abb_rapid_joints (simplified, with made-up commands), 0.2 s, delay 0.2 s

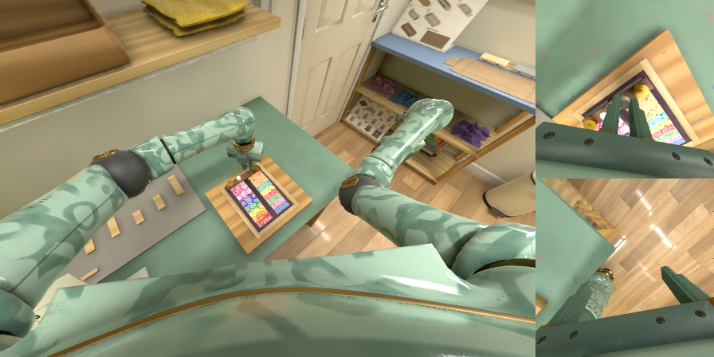R joints 44 -5 53 86 94 135 75, 438 -457 117, 0 0 -100, 0 -100 0, 110. L joints 65 7 -80 66 92 -100 72, 494 25 92, 0 0 -100, -30 -95 -1, 15. Torso joints 415. Base. Camera 109 -7 636, 51 -6 -86, -11 -99 0
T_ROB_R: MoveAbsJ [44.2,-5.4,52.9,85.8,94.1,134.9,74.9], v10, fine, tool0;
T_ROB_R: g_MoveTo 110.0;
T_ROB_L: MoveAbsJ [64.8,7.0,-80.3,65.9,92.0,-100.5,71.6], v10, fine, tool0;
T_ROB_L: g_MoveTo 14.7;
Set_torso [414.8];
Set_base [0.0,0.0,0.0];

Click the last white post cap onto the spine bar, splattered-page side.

T_ROB_L: MoveAbsJ [64.3,7.8,-80.5,67.3,91.6,-100.3,72.3], v30, fine, tool0;
T_ROB_L: g_MoveTo 0.1;
Set_base [0.1,-0.1,0.0];
